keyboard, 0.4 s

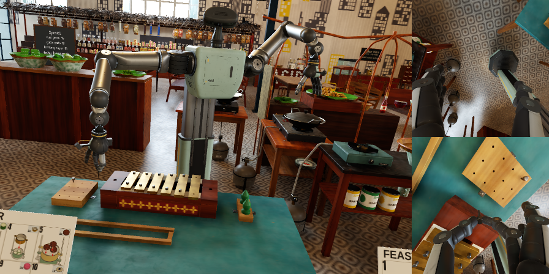R -426 563 1176, -6 100 6, -66 -9 75, 6, tips 0 -13 143, 23 81 144, 0 10 145, -23 80 144. L 591 212 1628, 0 100 0, -91 0 -42, 126, tips 0 76 145, 23 -74 147, 0 -74 147, -23 -74 147. Base. Camera 1517, 3 31 95, 100 -9 0

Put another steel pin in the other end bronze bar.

R> d93 r15 s17 q1 x6 index 0 -3 1 ring 0 -2 1
